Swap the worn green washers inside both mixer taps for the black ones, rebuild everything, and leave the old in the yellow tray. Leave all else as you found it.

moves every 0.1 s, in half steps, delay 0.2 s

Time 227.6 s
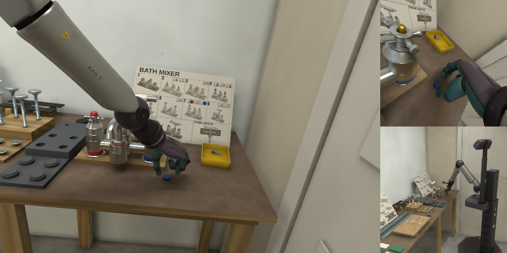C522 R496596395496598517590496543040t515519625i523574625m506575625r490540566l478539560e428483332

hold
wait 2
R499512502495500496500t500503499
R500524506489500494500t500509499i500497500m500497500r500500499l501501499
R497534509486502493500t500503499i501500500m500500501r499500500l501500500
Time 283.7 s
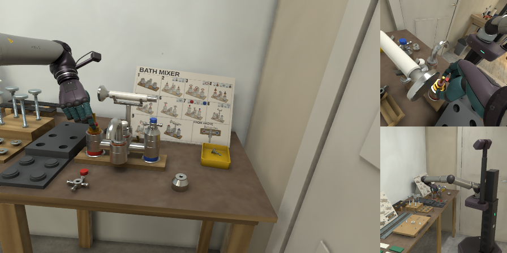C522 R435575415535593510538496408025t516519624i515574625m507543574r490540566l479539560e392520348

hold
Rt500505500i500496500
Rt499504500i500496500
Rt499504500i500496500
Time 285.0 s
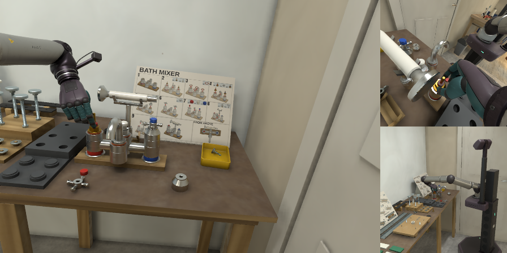C522 R435575415535593510539496408008t515529624i515561625m507543574r490540566l479539560e393520348

Rt501513497i502488496m500500497r500500497l501500497
Rt501514496i502486495
R501498498500490500500t501511497i502488496m500500497r500500497l501501497
R503498497500470500500t500507499i501492498m500500497r500500497
R504498495500444500500t500506499i501493498m500500497r500500497l500500498
R507498492502416501500i501493498m500500497r500500497l500500498
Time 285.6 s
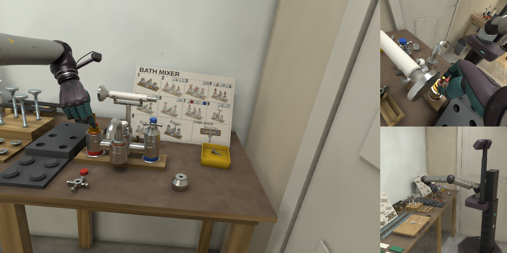C522 R435575415534593511540496409006t515531624i516560625m507544570r490540562l479540556e391519346

R509500493502396501500t500507498i501491497m500500497r500500497l500500498
R510498491500384500500t501509498i502489497m500500497l500501498
R511498493501378498500t500510497i502488496m500500497r500501498l500501498
R511498493501378498500t501511497i502487496
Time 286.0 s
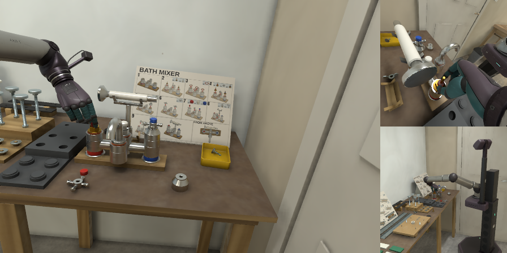C522 R435575415526593525575497434006t515531624i515561625m507544566r490540559l479540553e382508332

R512500496501378498500m500501498l500501499
R511500498501378498500t501512496r499501499l500501499
R511500500501378498500t501513496
R510502501502378501500t500515496i502488496r500501499
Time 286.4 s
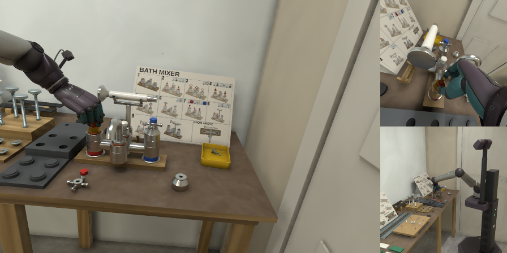C522 R436574415506594535600497493007t516530624i516559625m507544563r490541557l478541552e384492317

R508500501502388501500r500502499
R506500502502410501500
R504500501503432499500i502489496
R502500501502446501500e616468501
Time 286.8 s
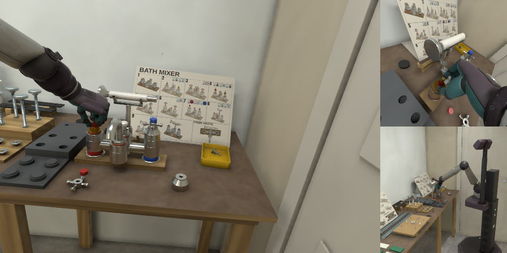C522 R437575415483594531584497554007t517529624i516559625m507545563r490543556l478542551e405477312

R504500501502452501500
R504500501500454500500
R504500501500454500500
R504500501499454502500
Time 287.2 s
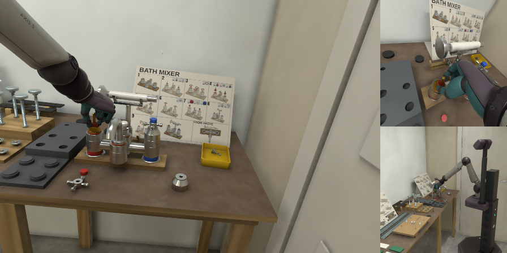C522 R437575416475593525564496577007t517531624i516560625m507545563r490543556l478542551e424472312

R504500501499456502500e633502503
R504498501501468503500
hold
Rt497513496i502487496
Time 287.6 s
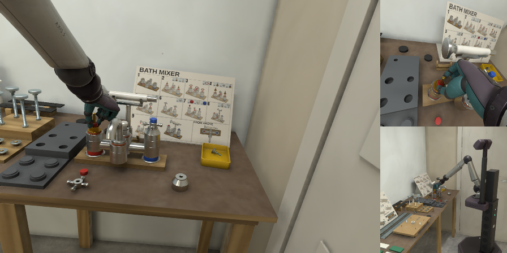C522 R437575416470594518543496590007t517531624i516560625m507545563r490543556l478542551e443471313

hold
hold
hold
R503498499500504500500t499511497i502489496
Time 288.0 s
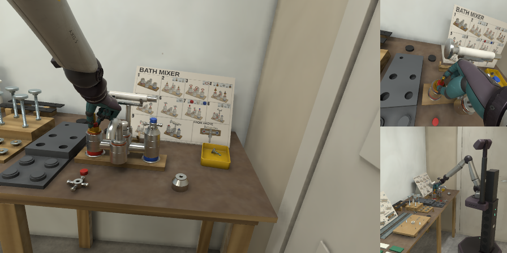C522 R437574416469593517538496592007t516531624i516560625m507545563r490543556l478542551e446472312

R503498499500508500500t500504499i501496499
R501498498500510500500t500499500i500501500
R501498498500510500500t500497500i500503500
R501500496500514500500t499496500i499505500
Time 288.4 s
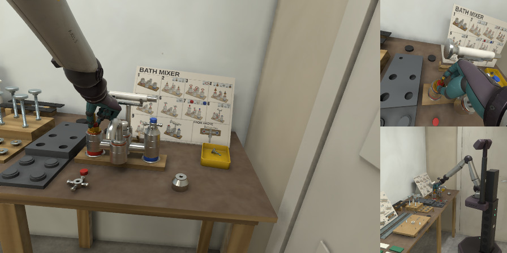C522 R437574416469593518540496591008t516530625i516560625m507545563r490543556l478542551e444471313

R499500496500520500500t499495500i499507500m500499505r500499502l500500502
R499500496500528500500i499505500m500499504r500498506l501498505
R498498495500536500500t499499500m500498505r500499504l500499503
R498498495500540500500m499500506r500497504l501498505e382510498
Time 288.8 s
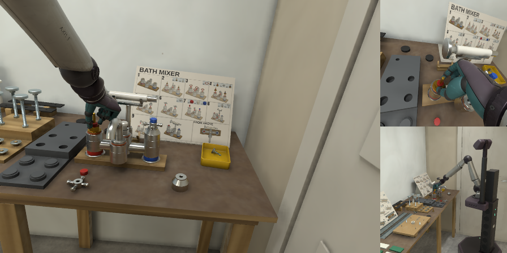C522 R437575416470593520548497588015t516525625i515567625m507544566r490542557l478542552e435471313

R498496495500546500500t500501500r500498504
R498496495501554498500t500501500e365530497
R498496495501560498500m500500502l500500502
R498494495503564499500m500500502r500501501
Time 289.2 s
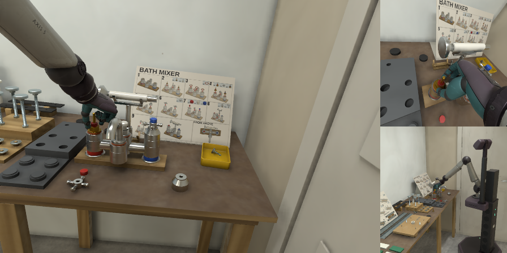C522 R437575415475593525566497575016t515525625i515569625m506543572r490539563l479539558e416473313

R497494497503578499500r500501501
R495494496501596498500r500501501e350588510
R491496497501614498500
R489496496501626498500r500500501
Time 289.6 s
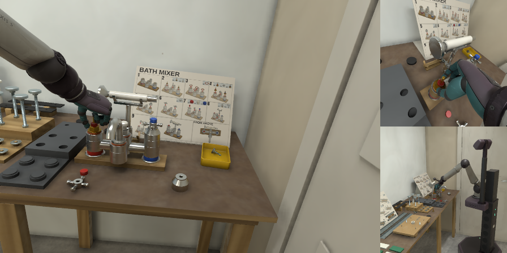C522 R437575415485593533588497547016t515525625i515569625m506543574r490540565l479539559e394482313

R488498498501630498500
R488500498501632498500
R487504500498632499500
R489506500497632501500
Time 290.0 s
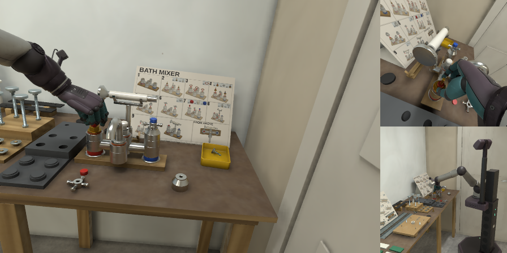C522 R436574415509593536599497483016t515525625i515569625m506543574r490540566l479539559e379500321

R492506504497626501500
R495504502497614501500
R497504501497588503500
R501502498497554503500
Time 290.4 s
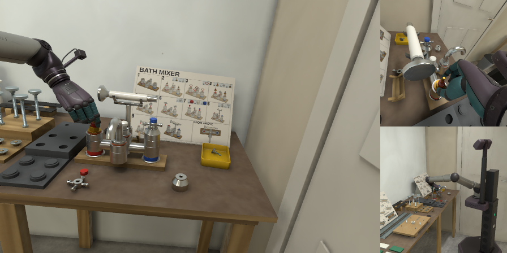C522 R435574416531593522565497424016t515525625i515569625m506543574r490540566l479539559e384517340

hold
hold
R503500497499504502500
hold
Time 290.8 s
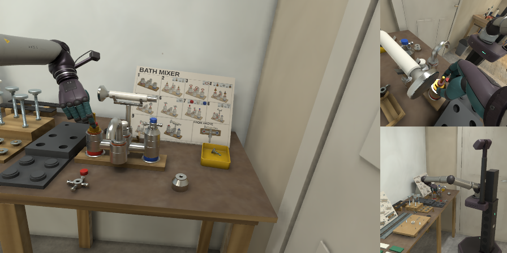C522 R435574416535593511539496408016t515525625i515569625m506543574r490540566l479539559e391521347

hold
hold
Rt500506500i500495500
hold
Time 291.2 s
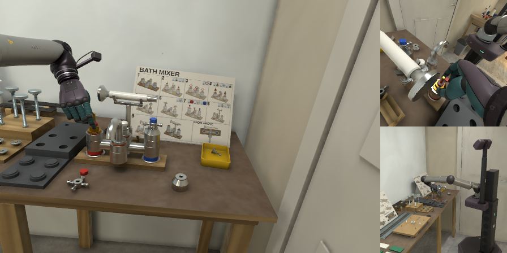C522 R435574415535593510538496408016t515525625i515569625m506543574r490540566l479539559e392521348

Rt500506500i500495500
Rt500500499i501495500
Ri501495500
Rt500499500i500496500
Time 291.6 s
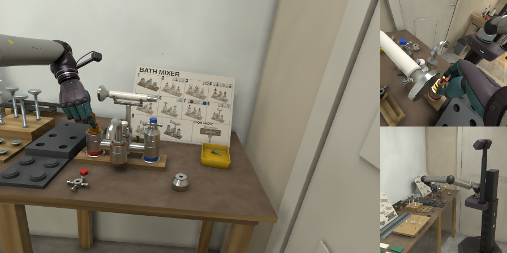C522 R435574416535593510538496408009t515530625i515564626m506543574r490540566l479539559e392521348

Rt500507499i500495498r500500499
Rt501512497i501490496m500500497r500500497l500500498
Rt501516496i502486495l501500497
Rm500500497r500500497
R501500496500488500500t501511497i502488496m500500497r500500497l501501497
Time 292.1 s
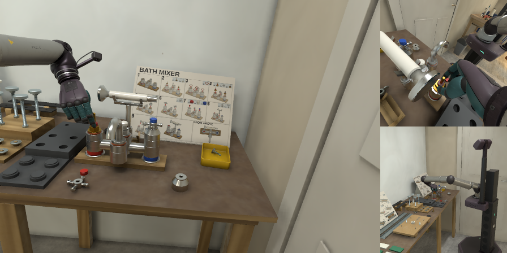C522 R435574415535593510538496408006t515531624i515561625m506544573r490540564l479539558e392521348

R504500495500468500500t500507498i501492497m500500497r500500497
R505500493500440500500t500505499i501494498m500500497r500500497l500500498
R507500492500412500500t500507498i501492498m500500497r500500497l500500498
R510500491500394500500t500508498i501491498m500500497l500500498
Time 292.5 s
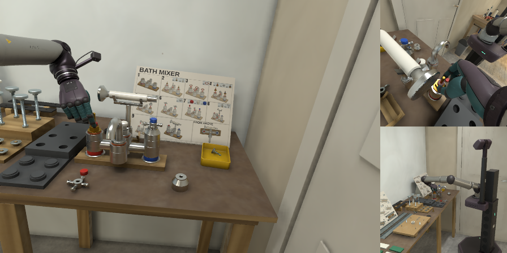C522 R435574415534593513546496411006t515531624i515561625m506544569r490540561l479540555e388519344

R510500491500384500500t500510498i502489497m500500497r500501498l500501498
R511500493500380500500t501511497i502488496m500500497
R510500495501378498500t501513496l500501499
R512500496501378498500t501512497i502490497m500501498r499501499l500501499
